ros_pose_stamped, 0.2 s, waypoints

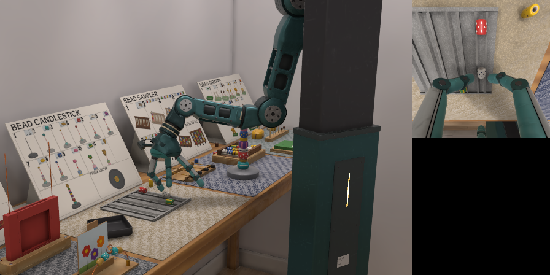R 210 360 48, -6 -3 -100, -2 -100 4, 91, tips 0 -24 152, 20 12 152, -100 58 134. Base. Camera -1174 1095 560, 83 -52 -23, -53 -85 1
pose: {position: {x: 0.2104, y: 0.3599, z: 0.0485}, orientation: {x: 0.999, y: -0.009, z: -0.029, w: 0.018}}
gripper: {position: 0.0914}
thumb: {thumb_x: 0.0000, thumb_y: -0.0235, thumb_z: 0.1524}
index: {index_x: 0.0203, index_y: 0.0117, index_z: 0.1522}
middle: {middle_x: -0.0997, middle_y: 0.0575, middle_z: 0.1337}
base: {forward: 0.0000, left: 0.0000, turn_left: 0.000}

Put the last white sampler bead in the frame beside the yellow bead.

pose: {position: {x: 0.2103, y: 0.3598, z: 0.0357}, orientation: {x: 0.999, y: -0.004, z: -0.027, w: 0.016}}
gripper: {position: 0.0920}
index: {index_x: 0.0206, index_y: 0.0113, index_z: 0.1522}
middle: {middle_x: -0.0998, middle_y: 0.0578, middle_z: 0.1335}
base: {forward: 0.0002, left: 0.0000, turn_left: 0.000}
